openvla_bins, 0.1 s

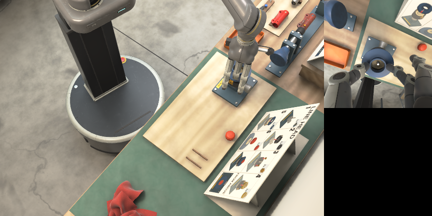R 292 -155 1525, 5 44 90, -34 85 -40, 45, tips 0 -36 176, 30 94 177, 0 33 178, -30 94 176. Camera 1477, -5 -44 -89

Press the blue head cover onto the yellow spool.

128 129 129 128 128 128 50 128 128 128 128 128 128 128 128 128 128 128 128
